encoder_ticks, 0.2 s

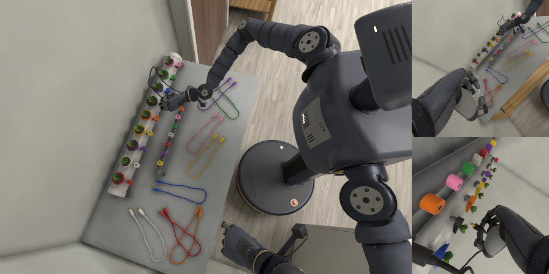R joints 43 53 -83 88 -54 -42 44, 640 -335 149, 82 -55 -18, 56 83 0, 0, tips 18 35 105, 19 57 107, 6 45 63, -10 42 56, -22 42 51. L joints 55 93 -39 134 100 -63 4, 381 281 401, 0 0 -100, -77 64 0, 11, tips 17 -29 106, 17 -66 108, 6 -43 74, -10 -40 66, -22 -39 60. Torso joints 782. Base. Camera 429 223 1106, 2 -33 -94, -99 11 -5
2535,2649,1103,3048,1430,1569,2552,0,18,35,105,19,57,107,6,45,63,-10,42,56,-22,42,51,2678,3105,1599,3578,3187,1330,2091,11,17,-29,106,17,-66,108,6,-43,74,-10,-40,66,-22,-39,60,782,0,0,2048

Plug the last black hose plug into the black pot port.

2550,2639,1102,3001,1411,1599,2587,0,20,52,95,22,40,97,6,45,63,-10,43,56,-21,41,51,2678,3105,1599,3578,3187,1330,2091,11,17,-29,106,17,-66,108,6,-43,75,-10,-40,66,-21,-39,60,783,0,0,2048
